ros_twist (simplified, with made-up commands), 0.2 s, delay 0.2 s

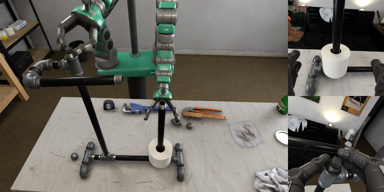R 785 -154 668, 85 -39 -35, -24 -89 40, 17, tips 0 -19 145, 12 11 144, -12 19 147. L 696 125 223, 92 -13 -38, -14 -99 0, 126, tips 0 75 146, 12 -74 147, -12 -74 147. Camera 1261 41 925, -72 1 -70, 4 100 -4

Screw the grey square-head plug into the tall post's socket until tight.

right_twist: {linear: {x: -0.003, y: -0.005, z: 0.005}, angular: {x: 0.00, y: 0.01, z: 0.78}}
right_gripper: {position: 0.024}
right_thumb: {thumb_x: 0.000, thumb_y: 0.000, thumb_z: 0.000}
right_index: {index_x: 0.000, index_y: 0.005, index_z: 0.003}
right_middle: {middle_x: 0.000, middle_y: 0.000, middle_z: 0.000}
left_twist: {linear: {x: 0.000, y: -0.001, z: 0.000}, angular: {x: 0.00, y: 0.00, z: 0.00}}
left_gripper: {position: 0.126}
left_thumb: {thumb_x: 0.000, thumb_y: 0.000, thumb_z: 0.000}
left_index: {index_x: 0.000, index_y: 0.000, index_z: 0.000}
left_middle: {middle_x: 0.000, middle_y: 0.000, middle_z: 0.000}
